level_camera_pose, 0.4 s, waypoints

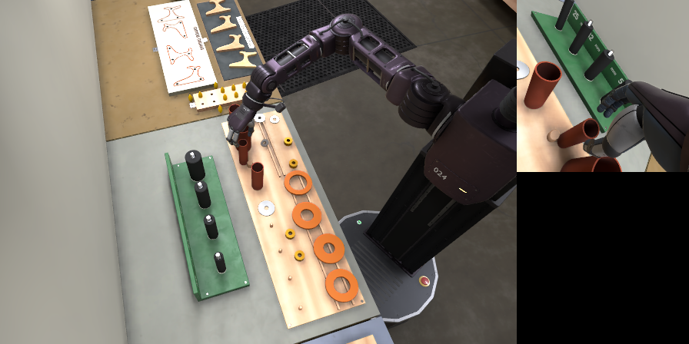R -42 899 675, 0 100 0, -76 0 -65, 42, tips 13 12 105, 19 66 105, 5 67 106, -8 34 56, -18 33 50. Base. Camera 1028, 1 85 52, 100 -1 0
R490725419500600500424500435042t500500500i500500500m500500500r500500500l500500500 B500500500

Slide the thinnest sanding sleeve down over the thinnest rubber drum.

R489732419499600500424499435030t500507499i500495499m500494499r500500499l500500499
